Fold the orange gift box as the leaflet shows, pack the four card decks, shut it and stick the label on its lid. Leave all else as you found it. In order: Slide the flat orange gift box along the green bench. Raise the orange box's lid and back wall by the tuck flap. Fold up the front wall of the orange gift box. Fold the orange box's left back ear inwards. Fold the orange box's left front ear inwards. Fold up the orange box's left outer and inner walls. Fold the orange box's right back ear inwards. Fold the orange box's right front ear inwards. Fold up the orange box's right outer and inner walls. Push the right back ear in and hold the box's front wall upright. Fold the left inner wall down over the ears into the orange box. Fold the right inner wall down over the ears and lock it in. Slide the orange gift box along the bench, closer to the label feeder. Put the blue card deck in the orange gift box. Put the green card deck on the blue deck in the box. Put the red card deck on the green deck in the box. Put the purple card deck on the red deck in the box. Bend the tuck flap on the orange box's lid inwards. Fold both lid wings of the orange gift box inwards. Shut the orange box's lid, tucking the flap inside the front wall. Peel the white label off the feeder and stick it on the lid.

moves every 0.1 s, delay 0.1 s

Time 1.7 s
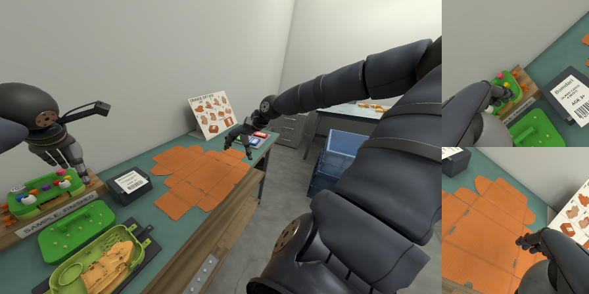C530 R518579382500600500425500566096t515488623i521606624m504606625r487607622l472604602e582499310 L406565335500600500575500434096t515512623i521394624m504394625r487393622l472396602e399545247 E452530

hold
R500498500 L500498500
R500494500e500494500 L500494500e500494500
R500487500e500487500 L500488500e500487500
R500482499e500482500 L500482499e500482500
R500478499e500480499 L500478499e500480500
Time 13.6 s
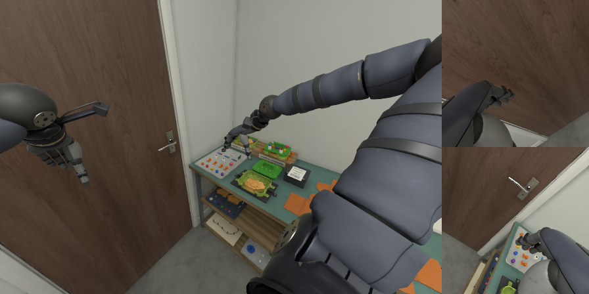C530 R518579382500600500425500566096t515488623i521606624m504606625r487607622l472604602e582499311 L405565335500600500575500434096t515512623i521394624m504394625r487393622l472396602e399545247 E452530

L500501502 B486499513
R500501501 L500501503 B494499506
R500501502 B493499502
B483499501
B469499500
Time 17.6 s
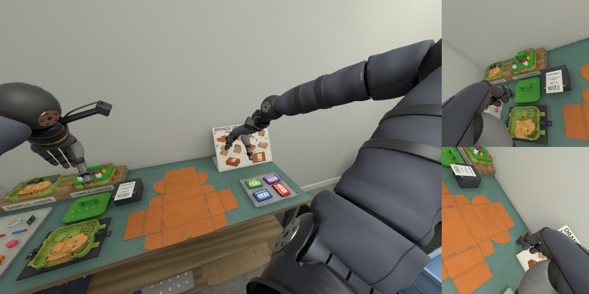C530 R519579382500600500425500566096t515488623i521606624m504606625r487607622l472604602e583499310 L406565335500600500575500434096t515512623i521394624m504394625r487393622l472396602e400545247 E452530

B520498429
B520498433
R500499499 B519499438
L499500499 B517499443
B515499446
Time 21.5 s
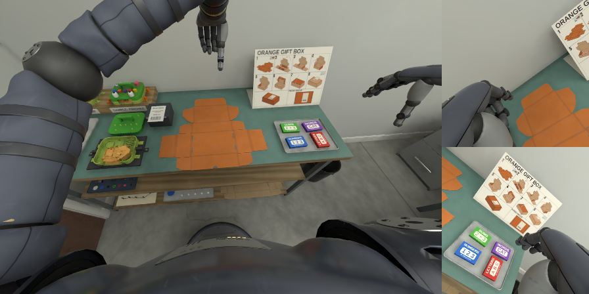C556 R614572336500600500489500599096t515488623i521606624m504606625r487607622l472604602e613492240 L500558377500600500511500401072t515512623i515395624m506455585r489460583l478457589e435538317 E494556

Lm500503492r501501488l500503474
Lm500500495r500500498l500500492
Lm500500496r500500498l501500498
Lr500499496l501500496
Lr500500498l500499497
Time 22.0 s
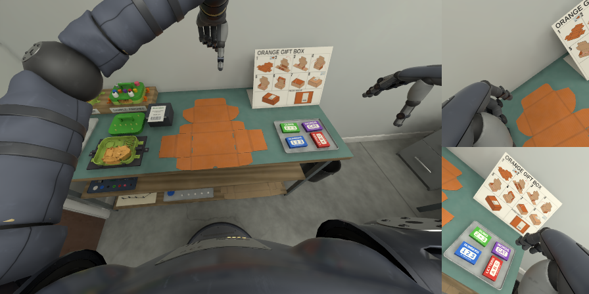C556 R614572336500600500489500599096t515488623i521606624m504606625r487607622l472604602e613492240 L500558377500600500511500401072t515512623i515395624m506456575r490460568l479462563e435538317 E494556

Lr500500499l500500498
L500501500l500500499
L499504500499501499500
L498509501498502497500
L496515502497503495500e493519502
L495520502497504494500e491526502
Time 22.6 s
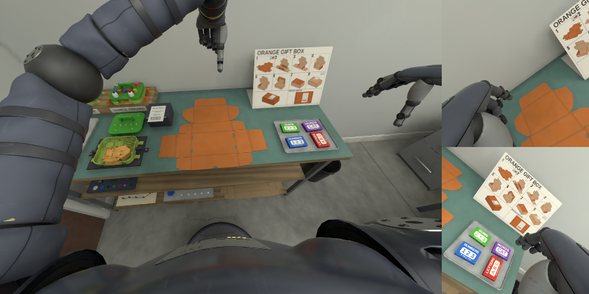C556 R614572336500600500489500599096t515488623i521606624m504606625r487607622l472604602e613492240 L499561378503600498509498400072t515512623i515395624m506457574r490460567l479461560e433543317 E494556

L494524502497505492500e486530500
Re501501500 L491527502496505491500e484534498
L488530501496505490500e483539496
L485533501497504489500e481544492
L482536501497503488500e480547488
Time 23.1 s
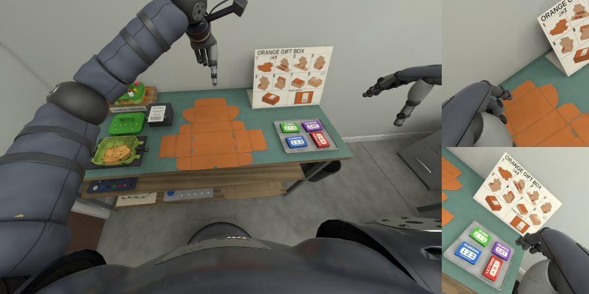C556 R614572336500600500489500599096t515488623i521606624m504606625r487607622l472604602e613492240 L495576378519598490499490400072t515512623i515395624m506457574r490460567l479461560e424563315 E494556

L478538500498502488500e480548484
L473539498499501489500e479549479
L469540496500500490500e478547474
L466541494500499491500e479546470
L462540493501497492500e480543466
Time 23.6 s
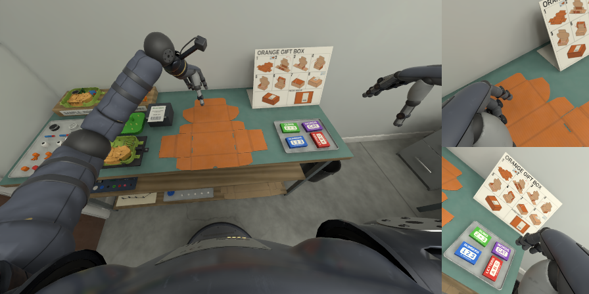C556 R614572336500600500489500599096t515488623i521606624m504606625r487607622l472604602e613493240 L482597377539591487494489401072t515512623i515395624m506457574r490460567l479461560e413590302 E494556

L460540491502496494500e480539462
L459538488502496496500e481534460
L458536485503496497500e483530459
L459533484503496499500e484525460
L461529483503496501500e485520462
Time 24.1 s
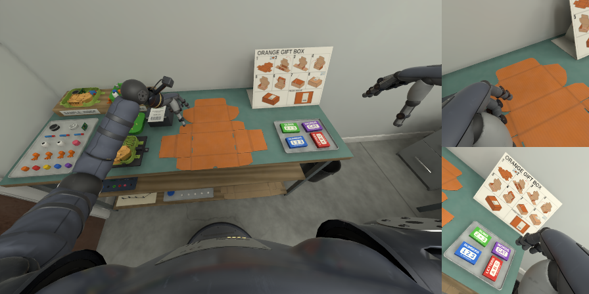C556 R614572336500600500489500599096t515488623i521606624m504606625r487607622l472604602e613493240 L459619371548588495501493400072t515512623i515395624m506457574r490460567l479461560e403608280 E494556

L463525483503496502500e487515464
L467522484502496502500e489511468
L472518485502497503500e490508472
L477514486502498503500e492506477
L482510489501498502500e494503482
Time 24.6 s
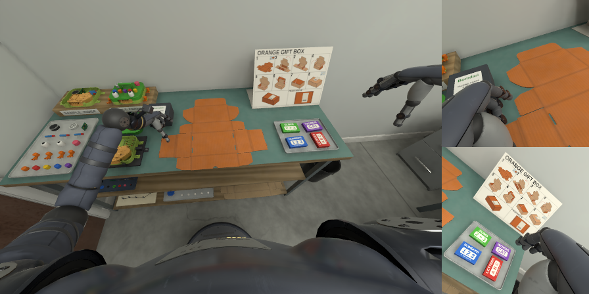C556 R614572336500600500489500599096t515488623i521606624m504606625r487607622l472604602e613493240 L441631362544590502508499400072t515512623i515395624m506457574r490460567l479461560e397614263 E494556

L487507492500499502500e496501488
L492504496
L498502499500500501500
L500500500
hold
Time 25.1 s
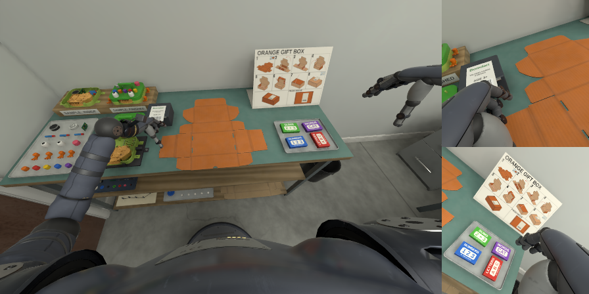C556 R614572336500600500489500599096t515488623i521606624m504606625r487607622l472604602e613492240 L436634359542591504509500400072t515512623i515395624m506457574r490460567l479461560e396614260 E494556

hold
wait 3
Rt502501500i500501499
Rt527518502i501506497m500506499r500502499
Rt554548492i503523488m500519496r499511496l498503498
Rt556575473i504530481m500534487r497525488l495507495
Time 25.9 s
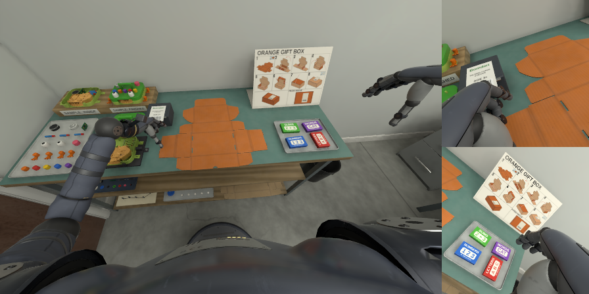C556 R614572336500600500489500599094t544506625i522614620m504614624r487610620l471605602e613492240 L436634359542591504509500400072t515512623i515395624m506457574r490460567l479461560e396614260 E494556

Rt524588456i504526480m500533484r496528484l491514489
Rt489571459m501522486l490516486
Rt477541476m501511491r498510492l493511489
Rt485515492i500501499m500505495r499506495l497505494
Rt495503499i499487509m500496502r500501498
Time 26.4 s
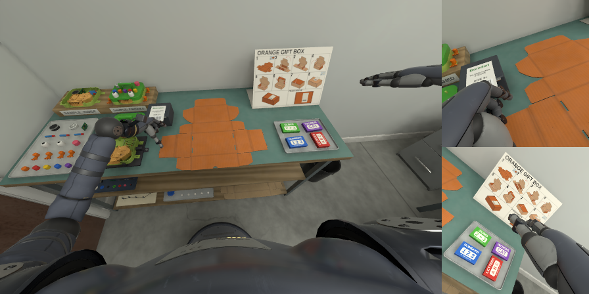C556 R614572336500600500489500599029t560602575i526640600m505650606r483641602l461619590e613492240 L436634359542591504509500400072t515512623i515395624m506457574r490460567l479461560e396614260 E494556

Rt502497502i498464513m500473513r501485509l501495503
Rt501497502i498450505m500451511r503460513l504477510
Rt503496504i498458495m500448501r503452505l506460506
Rt504496503i499478493m500467495r502456493l506458495
Rm500485496r501476491
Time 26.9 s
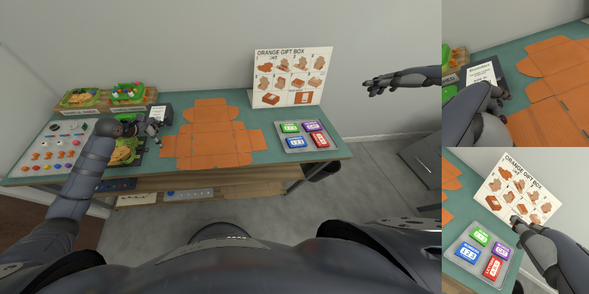C556 R614572336500600500489500599000t562598579i523583607m504591614r486588611l467579597e613492240 L436634359542591504509500400072t515512623i515395624m506457574r490460567l479461560e396614260 E494556

Ri500497498m500493497
Rl500497498
hold
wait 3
R500500501
R500500503501500501500
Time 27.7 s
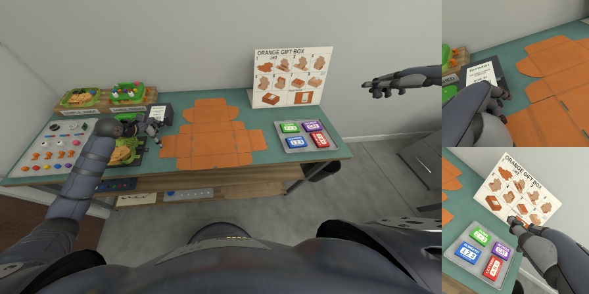C556 R614572336500600500489500599000t564596580i523580605m505584611r487578606l468568591e613492240 L436634359542591504509500400072t515512623i515395624m506457574r490460567l479461560e396614260 E494556

R500501505503499503500
R500502507505498504500e510510500
R500503510506498505500
R500504513506498506500
R500504515508498506500e517519502
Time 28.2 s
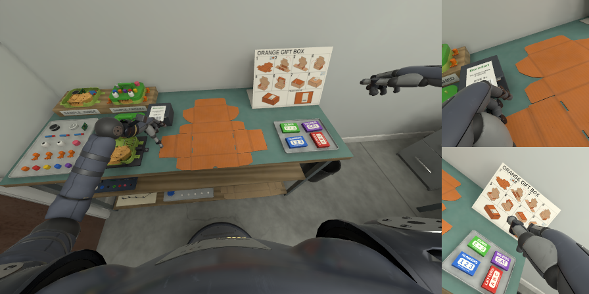C556 R614573341493599507487492599000t564596580i523580605m505584611r487578606l468568591e618497240 L436634359542591504509500400072t515512623i515395624m506457574r490460567l479461560e396614260 E494556

R500504518509499507500e517521503
R499505520510499508500e519526504
R499506522511498509500e521532506
R499507525512499509500e522536507
R498509527512500509500e521539510
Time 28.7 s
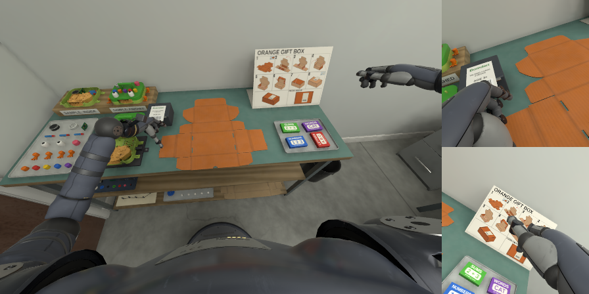C556 R613576354476593527487469594000t564596580i523580605m505584611r487578606l468568591e631515243 L436633359542591504509500400072t515512623i515395624m506457574r490460567l479461560e396614260 E494556

R497510529513500509500e519541513
R495512531513501509500e516543517
R492514533512502509500
R489517534510503509500
R486518535509503509500
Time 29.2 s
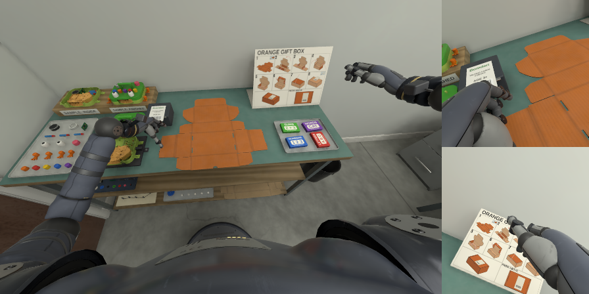C556 R609583372461579547497447585000t564596580i523580605m505584611r487578606l468568591e639539253 L436633359542591504509500400072t515512623i515395624m506457574r490460567l479461560e395614260 E494556

R481520536508503508500
R475521538507503507500
R469523538505503507500
R463524537503502506500
R456522536502501505500
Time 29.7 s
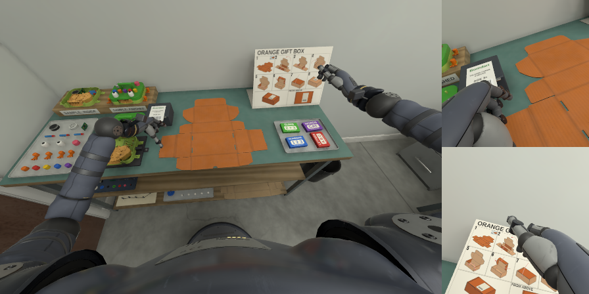C556 R593595393453568557509439579000t564596580i523580605m505584611r487578606l468568591e636565272 L436633359542591504509500400072t515512623i515395624m506457574r490460567l479461560e395614260 E494556

R450521534501500505500e477539538
R444521531499499504500e472538538
R438520528497498501500e468532538
R435517524497497500500
R433517520496497498500
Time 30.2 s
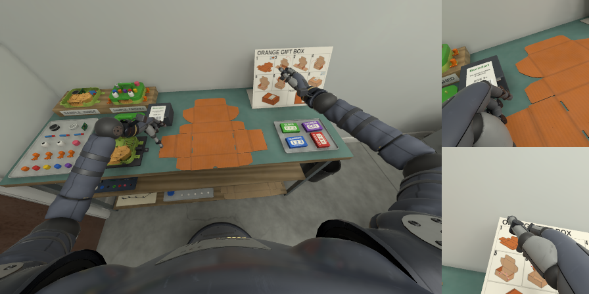C556 R561607410448566553510442581000t564596580i523580605m505584611r487578606l468568591e620583293 L436634359542591504509500400072t515512623i515395624m506457574r490460567l479461560e395614260 E494556

R433515516496496496500e461519533
R434513512495495494500e460517530
R437513507494495493500e460512528
R439512503494494491500e461508524
R443512499494494490500e462505522
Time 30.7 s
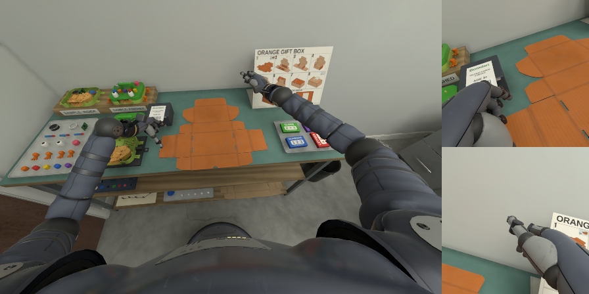C556 R525615415452577541495451587000t564596580i523580605m505584611r487578606l468568591e598591310 L436633359542591504509500400072t515512623i515395624m506457574r490460567l479461560e396614260 E494556

R448510496494494490500e464503519
R453508494495493490500e466501516
R457507491495493490500e469499513
R462505490496493491500e473499511
R468504490497493492500e477499508
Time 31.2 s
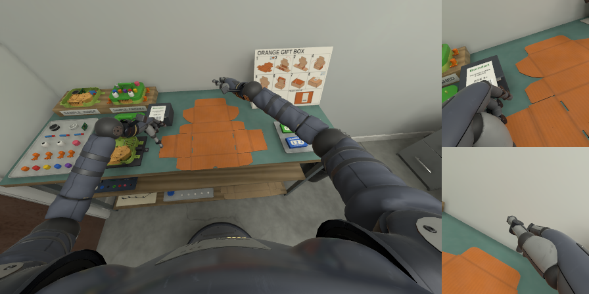C556 R500620410463589527475463589000t564596580i523580605m505584611r487578606l468568591e580591318 L436634359542591504509500400072t515512623i515395624m506457574r490460567l479461560e396614260 E494556

R474503491497494494500e481498506
R480501493498496495500e485498505
R486501494498497496500e489499503
R491501496499498498500
hold
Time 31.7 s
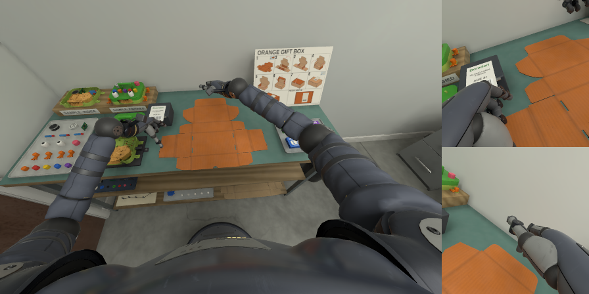C556 R490621407469593520465469588000t564596580i523580605m505584611r487578606l468568591e573590320 L436633359542591504509500400072t515512623i515395624m506457574r490460567l479461560e396614260 E494556

hold
hold
hold
hold
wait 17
R500500503 L500514500
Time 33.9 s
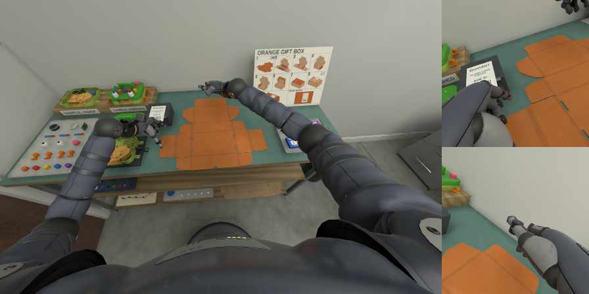C556 R489621406469593521465469588000t564596580i523580605m505584611r487578606l468568591e572590320 L436633359542591504509500400072t515512623i515395624m506457574r490460567l479461560e396614260 E494556

R499499507 L501528499
R499499510 L501532499
R499499511 L500530499
R499500511 L500524500
R499500510 L500517500
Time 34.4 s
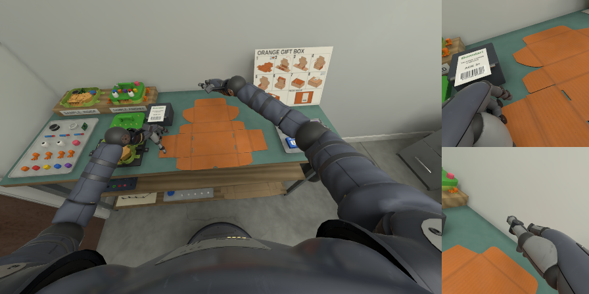C556 R489621411469593520465469588000t564596580i523580605m505584611r487578606l468568591e568588322 L436648359542591503509499400072t515512623i515395624m506457574r490460567l479461560e399618256 E494556

R499500509 L500511500
R500500508 L500508499
R499500505 L500506499
L500506499
L501504494
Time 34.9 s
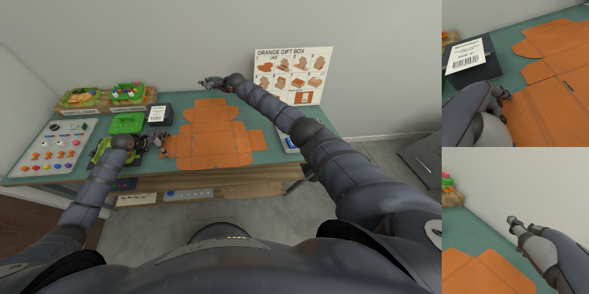C556 R488621415469593520465469588000t564596580i523580605m505584611r487578606l468568591e565587323 L436653359542591504509500400072t515513623i515394624m506457574r490460567l479461560e400619255 E494556

L502503487
L503503482
L503503478
L503503474t497501500
L503503471500500500500i500502501
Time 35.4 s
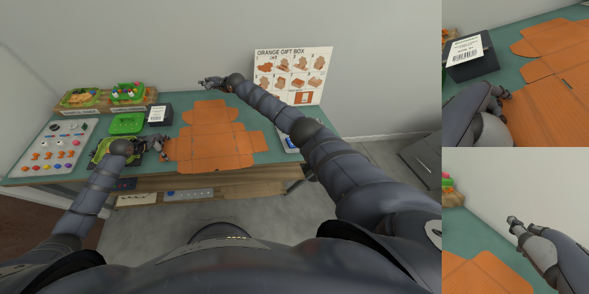C556 R488621415469593521465469588000t564596580i523580605m505584611r487578606l468568591e565587323 L437653351542591504509500400072t517512623i515393623m506457574r490460567l479461560e397619246 E494556

L504503470
L504503471t496501499
L503503473t495501499i501502501
L503503476t495501499
L503503481
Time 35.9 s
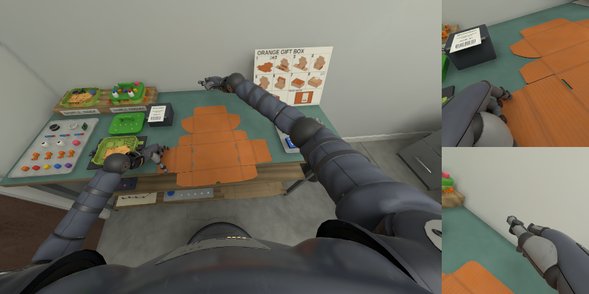C556 R488621415469593521465469588000t564596580i523580605m505584611r487578606l468568591e565587323 L439653336542591505510500400071t516512623i515394624m506457574r490460567l479461560e395618233 E494556

L502503485i500502500
L501503491t496501499
L501503496500500500500
hold
hold
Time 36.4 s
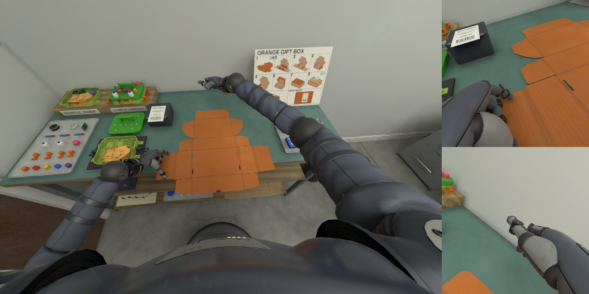C556 R488621415469593521465469588000t564596580i523580605m505584611r487578606l468568591e565587323 L440653332542591505510500400071t515512622i516395623m506457574r490460567l479461560e394617230 E494556

Li500503501
Li500505501
Lt497501499i500506502
Lt496502498i499508502
Lt496503498i499509503
Lt497503498i499510502
Lt497503499i499510503
Lt498502499i499510502
Lt499501499i500510502
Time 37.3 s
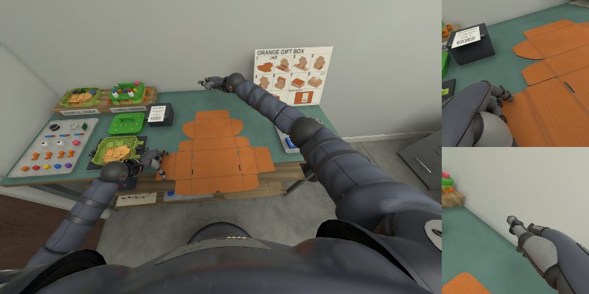C556 R488621415469593521465469588000t564596580i523580605m505584611r487578606l468568591e565587323 L440653332542591506510502401073t513515621i515399625m506457574r490460567l479461560e394617229 E494556

L500504498
hold
Lt501500500
hold
Lt501501500
Li499508501
Lt501497503
Lt501496503i498508502
Lt501495503
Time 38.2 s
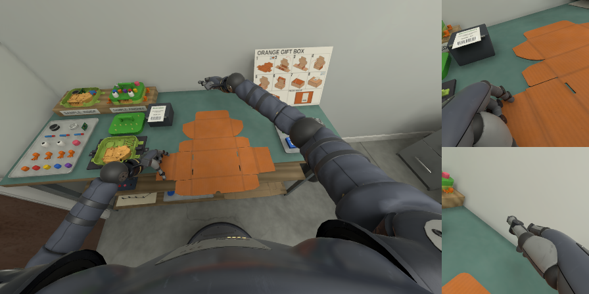C556 R488621415469593521465469588000t564596580i523580605m505584611r487578606l468568591e565587323 L440653332542591506510502401073t514516621i516401625m506457574r490460567l479461560e394617229 E494556

Lt501495502
Lt502495502
Lt502494502i499507501
R500504501 L500504498500500500500t501495502
R500510502 L500504498502500500500i499506501
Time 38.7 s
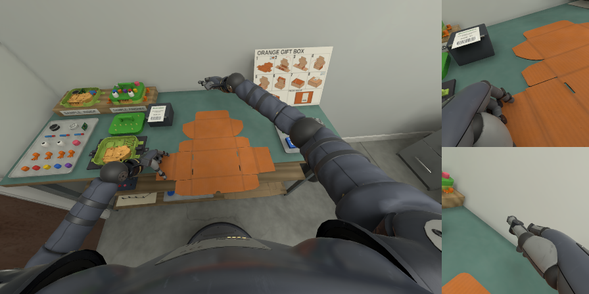C556 R488621415469593521465469588000t564596580i523580605m505584611r487578606l468568591e565587323 L440652332542591506510502400070t516514623i515402626m506457574r490460567l479461560e394617229 E494556

R500515503 L501504497506500501500t500495501i499504500
R500516504 L502503497511500501500t499495501i499502500
R500516504 L502503496514500501500t498494501
R500515504 L502504496515499502500t498494502
R501516504 L501504497515499502500
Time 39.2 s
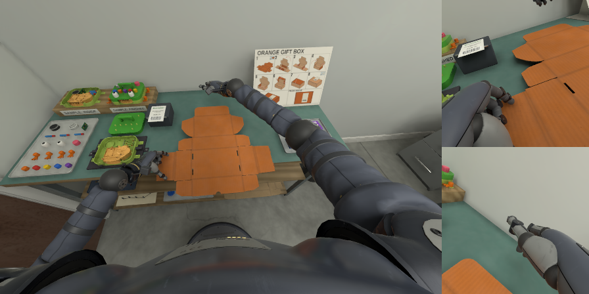C556 R489629417469593521465469588000t564596580i523580605m505584611r487578606l468568591e561589323 L440651331541589522509520402069t517514622i515404626m506457574r490460567l479461560e397617220 E494556

R500516505 L501505497512500501500t498493502
R499513504 L501505498508500501500t497493502i500502501
hold
R500502501 Li501502501
Li501502500
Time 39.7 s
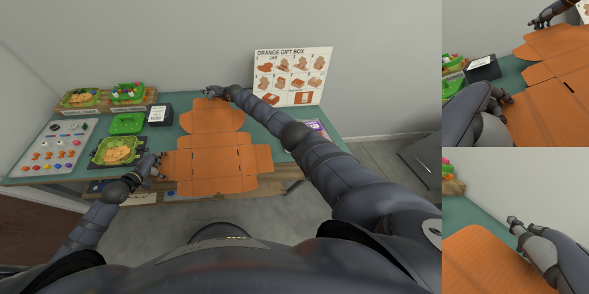C556 R489635418469593521465469588000t564596580i523580605m505584611r487578606l468568591e558590323 L440650330539585535508534406068t516512623i514403626m506457574r490460567l479461560e399617215 E494556

L500506502501500500500t496494502i501501500
Li501499500
Li501499500
Lt495493502
L501506502i500498499
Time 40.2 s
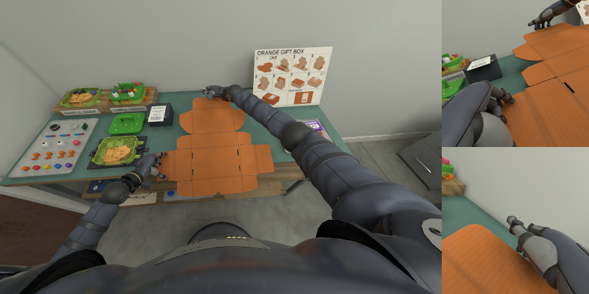C556 R489635419469593521465469588000t564596580i523580605m505584611r487578606l468568591e558590323 L440651330539585535509534407068t516512623i516402626m506457574r490460567l479461560e398617215 E494556

R500502503
Li500498499
Lt495494501
L500506502
Li499500500
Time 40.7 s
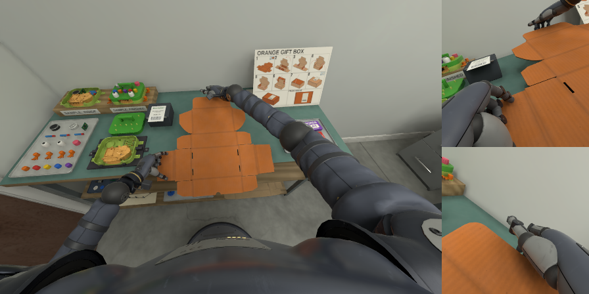C556 R489635419469593521465469588000t564596580i523580605m505584611r487578606l468568591e558590323 L440650330539585535509534406069t515513623i516401625m506457574r490460567l479461560e398617215 E494556

Li500501501
R499502501 Lt496493502i500502501
hold
hold
Li499501500
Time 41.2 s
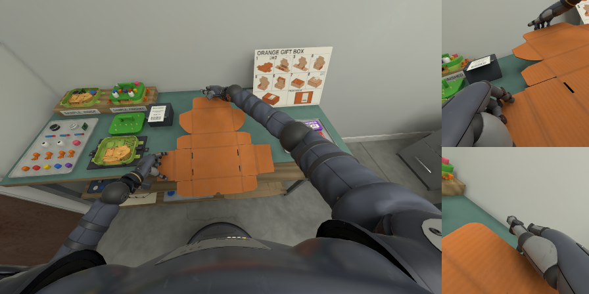C556 R489635419469593521465469588000t564596580i523580605m505584611r487578606l468568591e558590323 L440650330539585535509534406069t515512623i516401626m506457574r490460567l479461560e398617215 E494556

Lt495493502
hold
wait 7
Lt495493501
hold
hold
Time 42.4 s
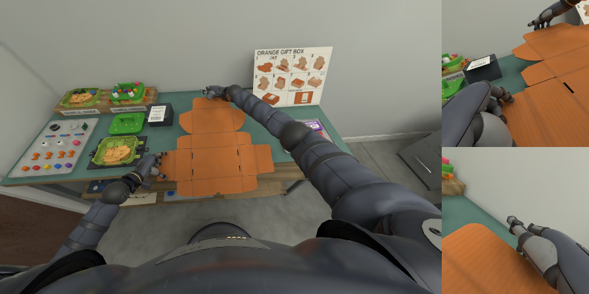C556 R489635419469593521465469588000t564596580i523580605m505584611r487578606l468568591e558590323 L440651330539585535509534406068t515512623i515401626m506457574r490460567l479461560e399617215 E494556

Li500501500
R500501500 Lt495494501
R501504497 Lt494497500
R502507492 Lt494501499
R502508486 Lt496504498
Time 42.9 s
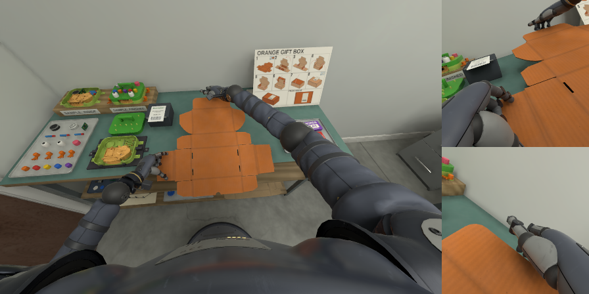C556 R489636417469593521465469588000t564596580i523580605m505584611r487578606l468568591e560591322 L440651330539585535509534407068t516511622i515401625m506457574r490460567l479461560e399617215 E494556

R502506483e518510493 Lt498504498i500502500
R501501486e515505496 Lt493502498
R500495492 L500506501500500500500t492501499
R499490495 L499506501496500500500t491500499i499503501
R497486495 L499508502492500500500t493499500i499504502
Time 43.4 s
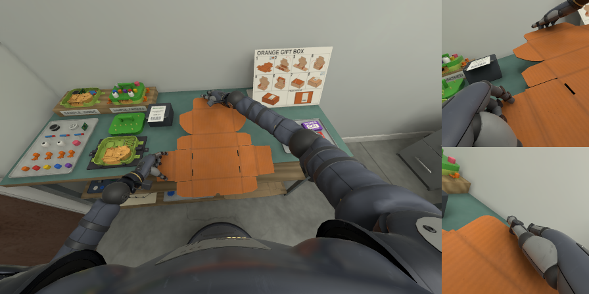C556 R490636411469593521465469588000t564596580i523581605m505584611r487578606l468568591e567594320 L440651331540585535509534406071t514515621i516403625m506457574r490460567l479461560e398618216 E494556

R497487495500499499500 L499509504488501500500t494499500i499504501
R497490494500498499500 L498510504486501499500t496498500i499502500
R497491493499498500500 L498511504485501499500t496498500i500501499
R496491492 L499511502485501499500t498496501i499497499
R497492491499499499500 L499511501486501499500t498495501i499495498
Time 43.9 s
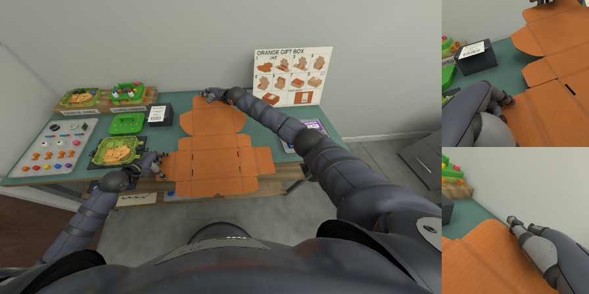C556 R489629406469593520463469588000t564596580i523581605m505584611r487578606l468568591e570593319 L440652332542590514509511401070t514516621i516405627m506457574r490460567l479461560e394617226 E494556

R497490489498499499500 L499511501487501500500t498494502i499493498
R498477482497498498500 L499510500492500500500i498492497
R499465474496496497500 L499510499496500500500t497496501i498490496
R499462468495496496500i500498500 Lt499499501i497489496
R499464465494496496500e515484504 Li496488495
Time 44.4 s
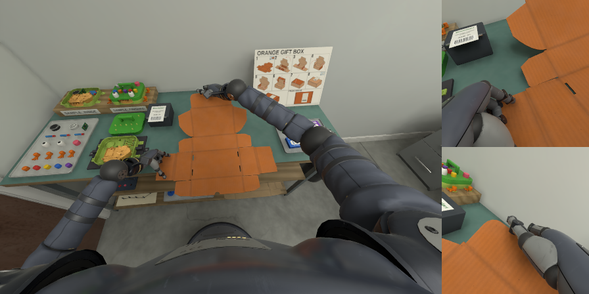C556 R488619398471595515460474588000t564596580i523581605m505584611r487578606l468568591e575591320 L440653332543590503508499400067t513512622i517403626m506457574r490460567l479461560e393616232 E494556

R500467462494496496500e516484503 Lt501500501i496487495
R500470459494496496500e514486502 Lt502500500i496488495
R500474457495495496500i501499500 Lt502500500i496490495
R500478455495495496500
R500483454494496496500 Lt502500500
